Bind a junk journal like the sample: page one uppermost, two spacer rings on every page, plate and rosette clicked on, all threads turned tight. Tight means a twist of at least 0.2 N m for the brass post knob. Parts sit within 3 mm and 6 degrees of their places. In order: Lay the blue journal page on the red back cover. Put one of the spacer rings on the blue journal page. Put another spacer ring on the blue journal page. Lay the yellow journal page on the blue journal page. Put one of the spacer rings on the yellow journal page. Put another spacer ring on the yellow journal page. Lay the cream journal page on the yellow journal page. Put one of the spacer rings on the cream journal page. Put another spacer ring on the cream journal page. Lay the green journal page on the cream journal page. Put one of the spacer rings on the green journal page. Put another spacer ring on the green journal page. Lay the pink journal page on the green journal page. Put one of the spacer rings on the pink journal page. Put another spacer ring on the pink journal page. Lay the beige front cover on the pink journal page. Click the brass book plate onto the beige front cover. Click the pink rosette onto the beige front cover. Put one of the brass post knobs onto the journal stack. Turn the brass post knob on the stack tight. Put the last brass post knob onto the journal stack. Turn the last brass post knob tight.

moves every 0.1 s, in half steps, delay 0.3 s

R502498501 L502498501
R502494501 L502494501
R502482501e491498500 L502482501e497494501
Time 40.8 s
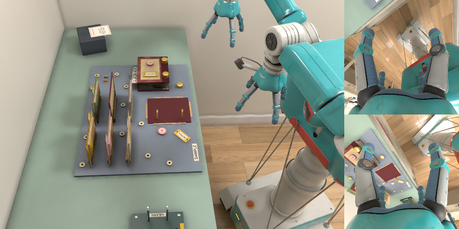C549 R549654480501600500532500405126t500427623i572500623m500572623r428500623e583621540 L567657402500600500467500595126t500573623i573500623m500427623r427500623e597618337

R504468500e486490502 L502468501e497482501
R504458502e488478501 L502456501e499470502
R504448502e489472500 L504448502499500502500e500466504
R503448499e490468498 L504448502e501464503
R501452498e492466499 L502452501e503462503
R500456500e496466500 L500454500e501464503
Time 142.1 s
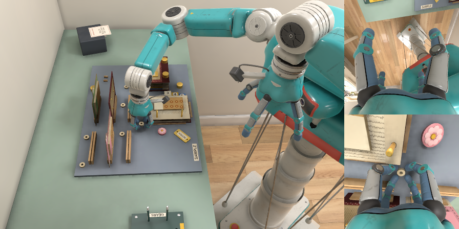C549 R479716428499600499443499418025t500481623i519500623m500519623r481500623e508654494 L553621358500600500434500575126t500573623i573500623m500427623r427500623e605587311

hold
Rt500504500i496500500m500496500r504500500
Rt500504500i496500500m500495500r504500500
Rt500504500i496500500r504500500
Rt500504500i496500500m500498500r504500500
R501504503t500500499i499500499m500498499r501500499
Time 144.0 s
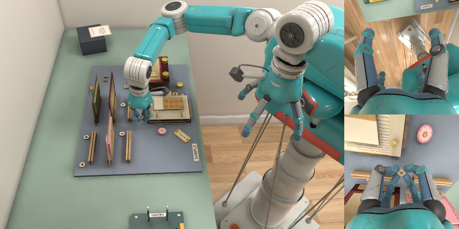C549 R479705429499600500443499418016t500485623i515500623m500514623r485500623e507648496 L553621358500600500434500575126t500573623i573500623m500427623r427500623e605587311

R565498516500534500500
R563500515500534500500r501500500
R563500515500534500500
R563500515500534500500
R562500514498534499500
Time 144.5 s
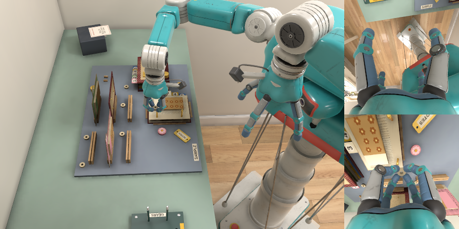C549 R493697432500600500424500435016t500485623i515500623m500514623r485500623e510642502 L553621358500600500434500575126t500573623i573500623m500427623r427500623e605587311

R557500514498530499500
R545500511500524500500
R532498507501518498500
R515498505
R505498502500502500500
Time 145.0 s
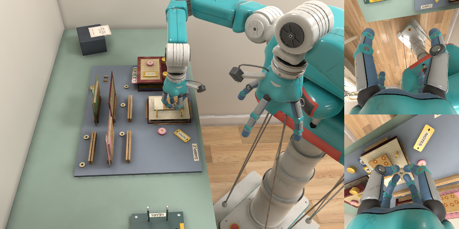C549 R510697436500600499408499461016t500485623i515500623m500514623r485500623e514638508 L553621358500600500434500575126t500573623i573500623m500427623r427500623e605587311

hold
R500498500
R500500500
R506510496
R510522493
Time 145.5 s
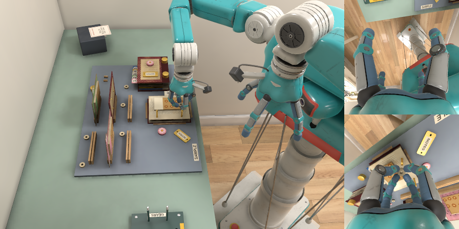C549 R514698437500600500405500469016t500485623i515500623m500514623r485500623e515638509 L553621358500600500434500575126t500573623i573500623m500427623r427500623e605587311

R509524495
R503522497
R502528501
R502534501
R502532501
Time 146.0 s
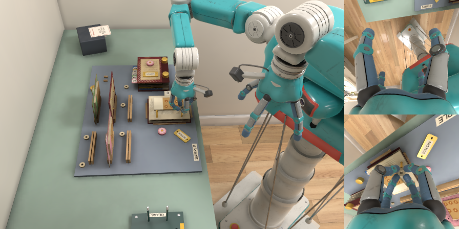C549 R515702435500600500405500469016t500485623i515500623m500514623r485500623e515642508 L553621358500600500434500575126t500573623i573500623m500427623r427500623e605587311

R501526503
R501514503
R502504501
Rm500499500
hold
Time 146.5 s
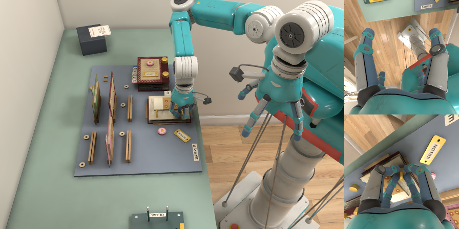C549 R515710435500600499405500469016t500485623i515500623m500514623r485500623e516648508 L553621358500600500434500575126t500573623i573500623m500427623r427500623e605587311

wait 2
R500502500t500499500i501500500m500501500r499500500
R500500500t500497500i503500500m500503500r497500500
R502498501t500496500i504500500m500504500r496500500
R502486501t500495500i505500500m500506500r495500500
R500472500t500496500i504500500r495500500
R500460500i503500500m500504500
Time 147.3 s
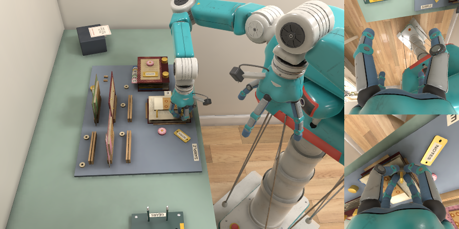C549 R515710435500600499405500469019t500483622i516500623m500515623r484500623e516648508 L553621358500600500434500575126t500573623i573500623m500427623r427500623e605587311

R500454500
R502456501t500499501r499500501
R502466501
R500480500
hold
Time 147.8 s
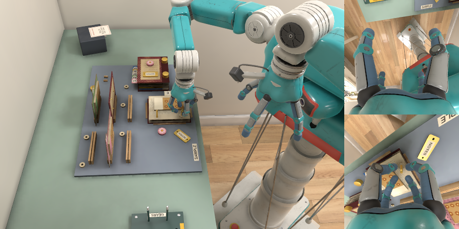C549 R515702435500600499405500469028t500479623i520500623m500521623r479500623e515644508 L553621358500600500434500575126t500573623i573500623m500427623r427500623e605587311

hold
hold
R501476503t500506500i496500501m500496501r506500500
R495458507
R470458524498496495500t500506499i495500500m500495500r506500499
R443470545497492488500t500506499i494500499m500494499r506500499
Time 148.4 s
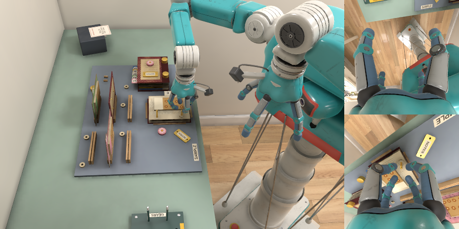C549 R515699435500600500405500469029t500478623i521500623m500521623r479500623e515641508 L553621358500600500434500575126t500573623i573500623m500427623r427500623e605587311

R427482557494490484500t500505500i494500500m500494500r506500500e533422530
R421490561493490486500t500504500i495500500m500495500e529456524
R420492563493488486500t500504500i495500500m500495500r505500500
R419494565494488484500t500505500i494500500m500494500r506500500
R420496563496488483500t500505500i494500500m500494500r506500500
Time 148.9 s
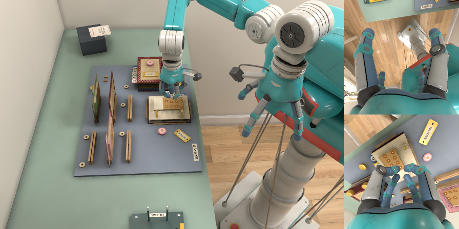C549 R503691445509600497407507463012t500488623i513500623m500514623r488500623e521622515 L553621358500600500434500575126t500573623i573500623m500427623r427500623e605587311

R421494561496488485500t500505500i494500500m500494500r506500500
R421494561496488485500i495500499m500495499r504500499
R422496564496488485500t500505498i492500496m500492496r509500496
R420498563494488484500t500506497i491500495m500491495r510500495
R424504558496490485500
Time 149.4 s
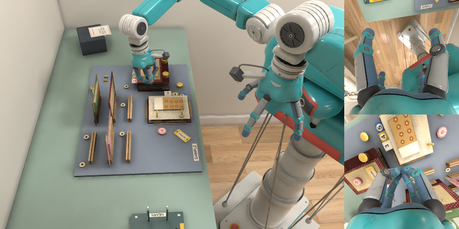C549 R483690459523597493413517454003t500492624i508500625m500508624r492500625e521626515 L553621358500600500434500575126t500573623i573500623m500427623r427500623e605587311

R443528545497492488500m500492496
R463552530499494493500
R484556517
R495544507
R501524503502500501500r508500496
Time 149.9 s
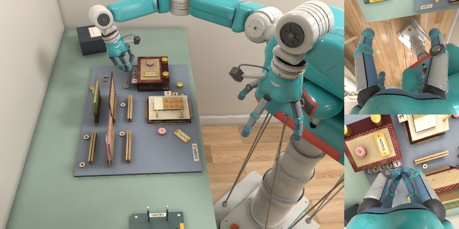C549 R462693475538592491421527445000t500493624i507500624m500507624r493500625e510641502 L553621358500600500434500575126t500573623i573500623m500427623r427500623e605587311

R502506501500500500500t500505497
Rm500493496
hold
R500500500i493500496
R498518499
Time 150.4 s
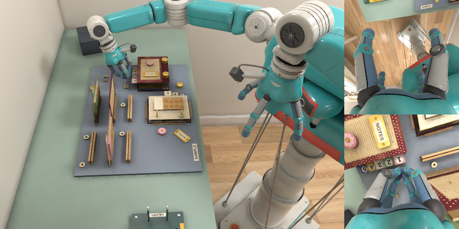C549 R461701477538592492422527444000t500493624i507500624m500507624r493500625e510644501 L553621358500600500434500575126t500573623i573500623m500427623r427500623e605587311

R496538498
R496546498
R498544499t500504497r507500496
R500534500
R502522501
R502510501
